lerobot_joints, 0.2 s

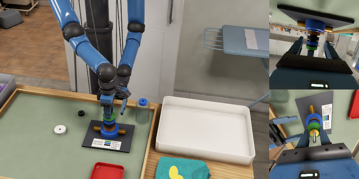R joints -32 45 47 0 -92 130, 588 106 157, 0 0 -100, 99 -14 0, 37. L joints -12 -16 95 -1 -9 1, 520 122 104, 92 -20 -34, 21 98 0, 72. Torso joints 832. Base. Camera 1611 207 1134, -77 1 -64, 0 100 1
{"right_j1.pos": -32.4, "right_j2.pos": 45.0, "right_j3.pos": 47.2, "right_j4.pos": -0.3, "right_j5.pos": -92.2, "right_j6.pos": 130.5, "right_grip.pos": 39, "left_j1.pos": -12.1, "left_j2.pos": -16.1, "left_j3.pos": 95.0, "left_j4.pos": -0.6, "left_j5.pos": -8.8, "left_j6.pos": 0.5, "left_grip.pos": 77, "t1.pos": 832.0, "forward.pos": 0.0, "left.pos": 0.0, "turn_left.pos": 0.0}

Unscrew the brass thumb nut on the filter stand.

{"right_j1.pos": -32.4, "right_j2.pos": 45.0, "right_j3.pos": 47.1, "right_j4.pos": -0.3, "right_j5.pos": -92.1, "right_j6.pos": 130.5, "right_grip.pos": 0, "left_j1.pos": -12.1, "left_j2.pos": -16.1, "left_j3.pos": 95.0, "left_j4.pos": -0.6, "left_j5.pos": -8.8, "left_j6.pos": 0.5, "left_grip.pos": 77, "t1.pos": 832.0, "forward.pos": 0.0, "left.pos": -0.2, "turn_left.pos": 0.0}
